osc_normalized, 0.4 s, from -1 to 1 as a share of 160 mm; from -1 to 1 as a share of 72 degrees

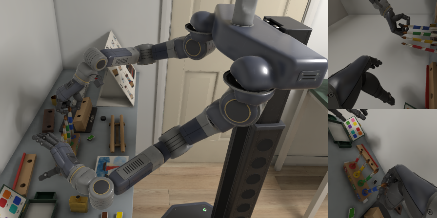R 585 -163 162, 6 -7 -100, 92 40 3, 0, tips 18 34 106, 19 56 108, 6 43 73, -10 40 65, -21 39 58. L 632 103 179, 88 -32 -35, -3 69 -72, 96, tips 15 12 123, 21 -106 124, 4 -106 125, -13 -107 122, -28 -104 102. Base. Camera 410 777 788, -17 -82 -54, -98 16 7

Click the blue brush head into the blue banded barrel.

[0.025, -0.023, -0.012, 0.071, -0.009, 0.006, 1.00, 0.012, 0.053, -0.034, 0.013, -0.046, -0.035, 0.001, 0.001, -0.015, 0.000, -0.001, -0.016, 0.002, 0.004, -0.015, 0.000, 0.000, 0.000, 0.000, 0.000, 0.000, -1.00, 0.000, 0.000, 0.000, 0.000, 0.000, 0.000, 0.000, 0.000, 0.000, 0.000, 0.000, 0.000, 0.000, 0.000, 0.000, 0.000, 0.000, 0.000]
